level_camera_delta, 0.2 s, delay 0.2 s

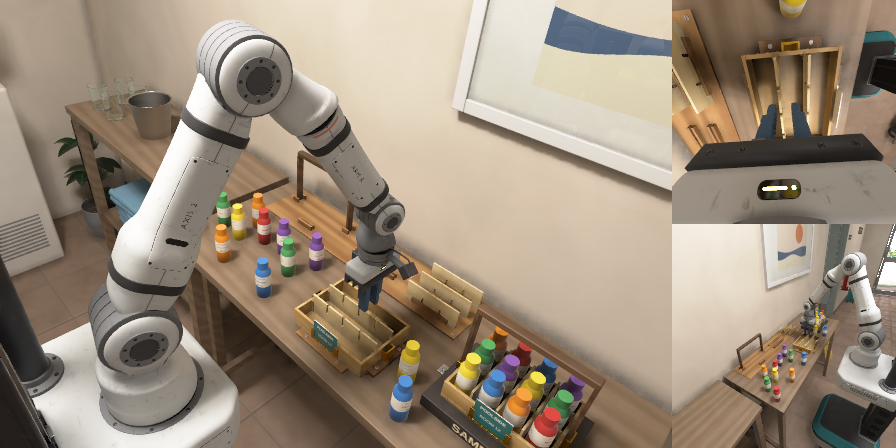R 107 700 712, 0 100 0, -72 0 -70, 21. Base. Camera 793, 3 58 81, 100 -6 0

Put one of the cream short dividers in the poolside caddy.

R584498546500500500500
